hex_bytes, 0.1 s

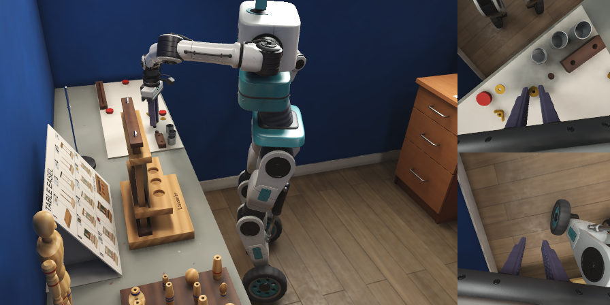R 190 1261 1943, 0 100 0, -4 0 -100, 36. L -286 890 1623, -1 100 0, -20 -1 -98, 21. Base. Camera 1728, 1 54 84, 100 -3 0

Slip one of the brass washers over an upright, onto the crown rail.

800800800800800800B8280F84374780A8067BEFFE800800800
